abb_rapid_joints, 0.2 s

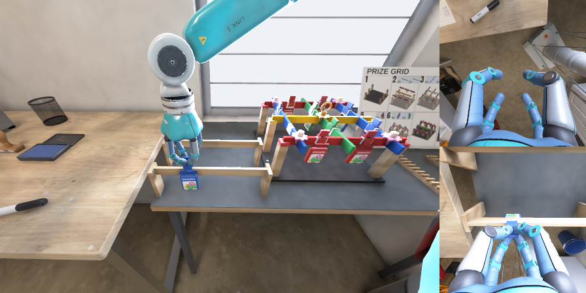R joints 80 37 -99 94 -95 61 62, 431 -128 882, -2 2 -100, -98 -21 1, 5, tips 0 -9 123, 11 0 122, 0 9 123, -10 0 123. L joints 84 78 -78 126 -81 82 -22, 367 283 1082, 0 0 -100, 6 -100 0, 48, tips 0 31 123, 31 0 123, 0 -31 123, -31 0 123. Torso joints 534. Base. Head -32 38. Camera 150 -46 1141, 67 -42 -62, -53 -85 0
T_ROB_R: MoveAbsJ [80.4,36.6,-99.2,93.8,-94.6,61.0,61.7], vmax, fine, tool0;
T_ROB_R: g_MoveTo 5.1;
T_ROB_R: Set_thumb [0.0,-9.4,122.8];
T_ROB_R: Set_index [10.5,0.0,122.2];
T_ROB_R: Set_middle [0.0,9.1,122.7];
T_ROB_R: Set_ring [-9.7,0.0,122.6];
T_ROB_L: MoveAbsJ [84.0,78.3,-77.7,126.1,-81.3,81.7,-21.7], vmax, fine, tool0;
T_ROB_L: g_MoveTo 48.4;
T_ROB_L: Set_thumb [0.0,31.0,123.0];
T_ROB_L: Set_index [31.3,0.0,123.0];
T_ROB_L: Set_middle [0.0,-30.8,123.2];
T_ROB_L: Set_ring [-31.3,0.0,122.6];
Set_torso [534.2];
Set_base [0.0,0.0,0.0];
Set_head [-31.9,38.0];

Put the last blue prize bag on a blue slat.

T_ROB_R: MoveAbsJ [82.1,37.9,-98.1,96.0,-93.2,62.6,62.3], vmax, fine, tool0;
T_ROB_R: g_MoveTo 0.0;
T_ROB_R: Set_thumb [0.0,6.7,113.2];
T_ROB_R: Set_index [-9.5,0.0,109.1];
T_ROB_R: Set_middle [0.0,-13.5,107.5];
T_ROB_R: Set_ring [11.8,0.0,108.4];
T_ROB_L: g_MoveTo 48.2;
T_ROB_L: Set_thumb [0.0,31.3,123.0];
T_ROB_L: Set_index [31.4,0.0,123.6];
T_ROB_L: Set_middle [0.0,-30.6,123.1];
T_ROB_L: Set_ring [-31.2,0.0,122.7];
